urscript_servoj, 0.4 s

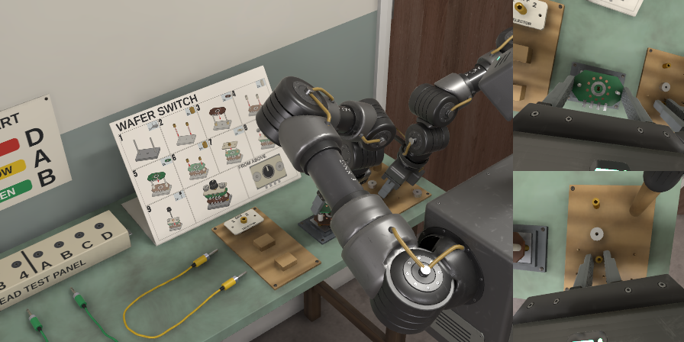R joints 94 31 -108 117 -64 -28 -24, 538 -167 22, 42 12 -90, 29 -96 0, 20. L joints 110 -5 -119 101 -64 -10 15, 547 3 69, 43 1 -90, 1 -100 -1, 83. Torso joints 668. Base. Camera -419 842 1120, 67 -44 -60, -58 -81 -6
servoj([1.6472, 0.5335, -1.8809, 2.0445, -1.1232, -0.4801, -0.4177]) # right
rq_move(209) # right
servoj([1.9204, -0.0861, -2.0711, 1.7608, -1.1111, -0.1826, 0.2620]) # left
rq_move(62) # left
set_torso([0.668])
set_base([0.000, 0.000, 0.0000])

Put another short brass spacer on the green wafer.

servoj([1.6481, 0.5338, -1.8804, 2.0442, -1.1237, -0.4783, -0.4176]) # right
rq_move(237) # right
servoj([1.8935, -0.0921, -2.0849, 1.7540, -1.1039, -0.2086, 0.2618]) # left
rq_move(71) # left
set_base([0.000, 0.000, 0.0001])
